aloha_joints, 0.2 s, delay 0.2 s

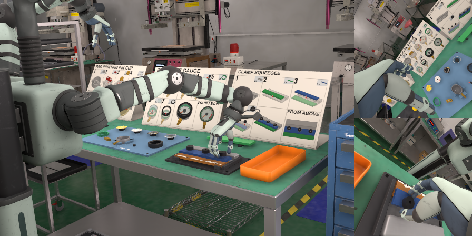R joints 106 11 -14 44 56 -107 126, 483 -384 849, 0 -1 -100, -92 40 0, 35, tips 12 15 104, 20 62 105, 6 63 106, -8 34 55. L joints 170 17 56 86 74 -42 -28, 442 123 1219, 0 0 -100, -100 0 0, 81, tips 13 10 103, 18 -89 104, 3 -89 105, -11 -90 102. Torso joints 626. Base. Camera -611 -1126 1298, 74 63 -24, 64 -77 -6
[2.966, 0.289, 0.973, 1.494, 1.296, -0.733, -0.483, 1.00, 0.013, 0.010, 0.103, 0.018, -0.089, 0.104, 0.003, -0.089, 0.105, -0.011, -0.090, 0.102, 1.850, 0.187, -0.251, 0.763, 0.980, -1.869, 2.201, 0.43, 0.012, 0.015, 0.104, 0.020, 0.062, 0.105, 0.006, 0.063, 0.106, -0.008, 0.034, 0.055, 0.626, 0.000, 0.000, 0.000]

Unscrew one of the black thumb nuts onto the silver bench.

[2.964, 0.293, 0.976, 1.502, 1.294, -0.728, -0.478, 1.00, 0.013, 0.010, 0.103, 0.018, -0.089, 0.104, 0.003, -0.089, 0.105, -0.011, -0.090, 0.102, 1.864, 0.199, -0.220, 0.783, 0.948, -1.836, 2.246, 0.33, 0.012, 0.020, 0.104, 0.020, 0.058, 0.105, 0.005, 0.057, 0.105, -0.008, 0.034, 0.056, 0.627, 0.000, 0.000, 0.000]
